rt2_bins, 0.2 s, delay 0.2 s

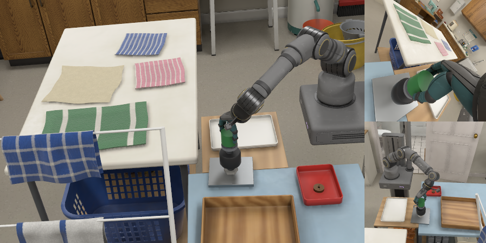R 461 307 161, 0 1 -100, 52 -85 -1, 44, tips 12 9 105, 18 67 105, 4 65 105. Base. Camera 467 1647 1221, 8 -80 -59, -99 -3 -10

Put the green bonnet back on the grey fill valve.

0 128 127 128 128 128 127 108 127 123 128 128 132 128 128 129 128 128 128 128
